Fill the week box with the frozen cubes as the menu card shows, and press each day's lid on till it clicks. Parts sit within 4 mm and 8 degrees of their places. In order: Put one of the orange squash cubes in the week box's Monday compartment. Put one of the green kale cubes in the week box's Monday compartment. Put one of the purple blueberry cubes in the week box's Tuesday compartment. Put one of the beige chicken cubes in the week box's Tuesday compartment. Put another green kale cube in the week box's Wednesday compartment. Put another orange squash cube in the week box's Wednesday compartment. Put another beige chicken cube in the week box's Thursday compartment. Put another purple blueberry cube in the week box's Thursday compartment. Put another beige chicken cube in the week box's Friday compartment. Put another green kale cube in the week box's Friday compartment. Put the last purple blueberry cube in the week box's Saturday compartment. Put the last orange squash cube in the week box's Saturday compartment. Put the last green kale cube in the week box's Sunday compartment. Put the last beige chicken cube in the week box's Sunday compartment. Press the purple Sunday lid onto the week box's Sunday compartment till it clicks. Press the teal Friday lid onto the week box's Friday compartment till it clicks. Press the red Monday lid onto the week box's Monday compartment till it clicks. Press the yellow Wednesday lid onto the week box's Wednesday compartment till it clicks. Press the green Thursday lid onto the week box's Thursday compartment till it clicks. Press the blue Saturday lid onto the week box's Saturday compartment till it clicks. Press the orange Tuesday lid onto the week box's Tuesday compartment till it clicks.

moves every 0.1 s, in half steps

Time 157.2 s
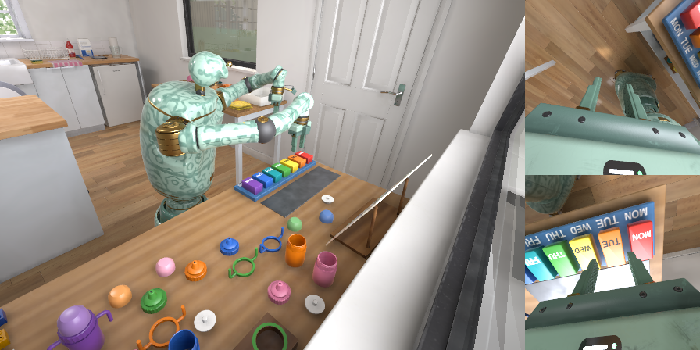C531 R546625525500600500567500574056e504583467 L522610586500600500484500401039e481579640

R498410499500500500540
R500416500500500500538
R499432502
R497452501
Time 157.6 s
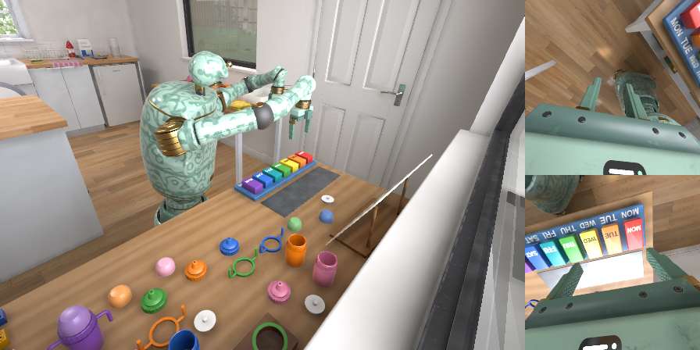C531 R546609525500600500567500574110e501571470 L522610586500600500484500401039e481579640

R498476499
hold
hold
hold
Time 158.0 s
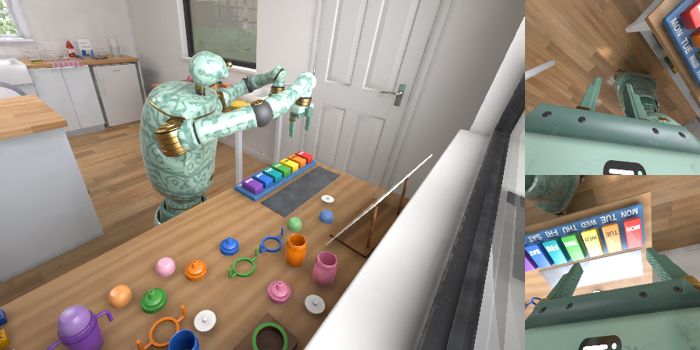C531 R546607525500600500567500574110e501569471 L522610586500600500484500401039e481579640

R498498499
hold
R498498499
hold
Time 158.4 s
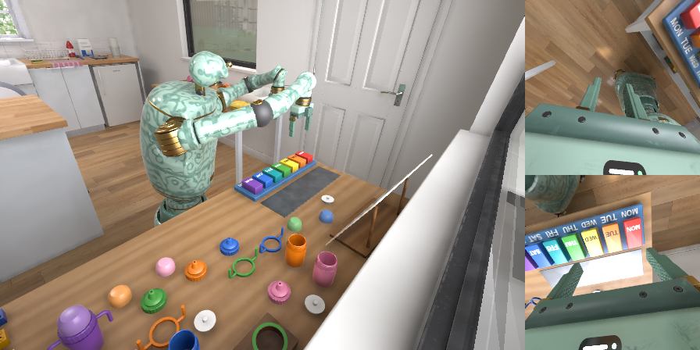C531 R546607525500600500567500574110e501569471 L522610586500600500484500401039e481579640

hold
hold
hold
hold
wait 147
done
